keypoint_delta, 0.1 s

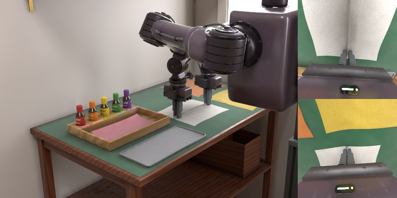R 243 585 1630, 0 100 0, 71 0 -70, 2. L 101 585 1488, -1 100 0, 72 0 -70, 7. Base. Camera 598, -1 33 95, 100 3 0

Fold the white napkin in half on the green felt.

R500503500503500497497500503 L500504500497500504504500497 B500500500
